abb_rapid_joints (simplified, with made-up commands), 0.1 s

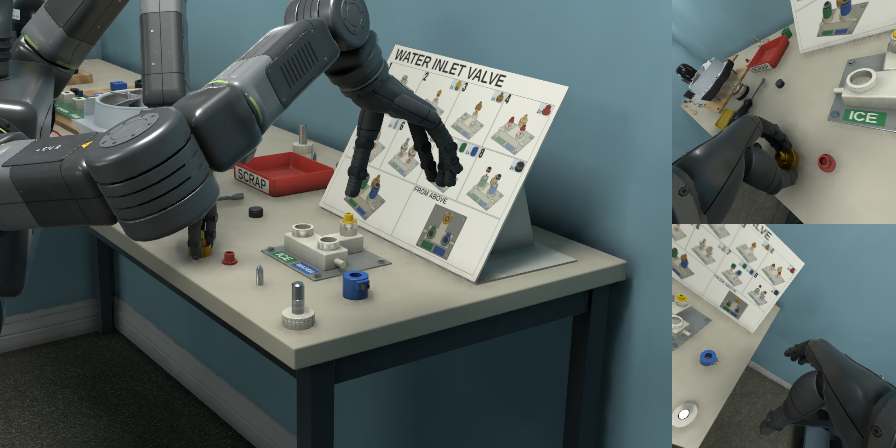R joints 118 53 -84 102 -91 76 -151, 533 -205 202, 0 0 -100, 92 38 0, 96, tips 15 -12 123, 21 106 124, 4 106 125, -13 107 122, -28 104 102. L joints 152 -4 -136 133 117 -63 173, 312 132 15, 0 0 -100, -26 -97 0, 29, tips 15 -24 124, 24 -67 126, 6 -68 125, -10 -40 66, -21 -39 59. Torso joints 197. Camera 261 -1452 564, 15 94 -31, 99 -16 1
T_ROB_R: MoveAbsJ [118.3,52.8,-84.0,101.7,-90.9,76.0,-150.9], v10, fine, tool0;
T_ROB_R: g_MoveTo 96.0;
T_ROB_R: Set_thumb [15.0,-12.0,123.1];
T_ROB_R: Set_index [21.1,105.6,124.2];
T_ROB_R: Set_middle [4.0,106.3,125.3];
T_ROB_R: Set_ring [-12.5,106.7,121.6];
T_ROB_R: Set_little [-28.1,104.4,102.2];
T_ROB_L: MoveAbsJ [152.2,-4.3,-135.7,133.2,116.5,-63.4,172.7], v10, fine, tool0;
T_ROB_L: g_MoveTo 28.6;
T_ROB_L: Set_thumb [15.0,-23.7,124.4];
T_ROB_L: Set_index [23.5,-66.9,125.8];
T_ROB_L: Set_middle [6.1,-67.7,125.1];
T_ROB_L: Set_ring [-9.9,-40.0,66.3];
T_ROB_L: Set_little [-21.2,-39.2,59.4];
Set_torso [196.8];

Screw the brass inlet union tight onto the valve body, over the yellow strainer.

T_ROB_L: MoveAbsJ [152.1,-4.3,-135.8,133.2,116.5,-63.4,172.7], v10, fine, tool0;
T_ROB_L: g_MoveTo 14.2;
T_ROB_L: Set_thumb [14.9,-27.5,123.4];
T_ROB_L: Set_index [23.5,-64.0,124.8];
T_ROB_L: Set_middle [6.1,-66.3,124.2];
T_ROB_L: Set_ring [-10.0,-40.9,65.8];
T_ROB_L: Set_little [-20.6,-38.7,59.5];
